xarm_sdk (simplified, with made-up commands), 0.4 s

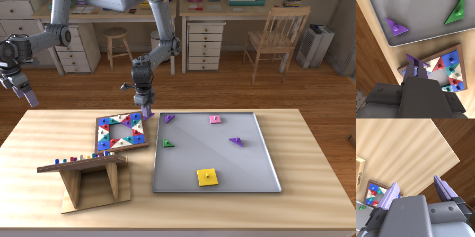R 581 -50 210, 0 0 -100, -16 -99 0, 94. L 320 346 80, -1 1 -100, 100 6 0, 12. Camera 952 838 788, -64 -34 -69, -45 89 -1
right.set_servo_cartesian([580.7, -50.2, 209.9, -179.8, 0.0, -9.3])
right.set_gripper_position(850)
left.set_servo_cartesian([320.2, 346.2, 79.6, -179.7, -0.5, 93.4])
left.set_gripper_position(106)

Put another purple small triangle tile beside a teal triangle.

right.set_servo_cartesian([580.6, -50.2, 209.9, -179.8, 0.1, -9.3])
left.set_servo_cartesian([383.1, 267.4, 75.4, -180.0, 0.2, 100.4])
left.set_gripper_position(0)
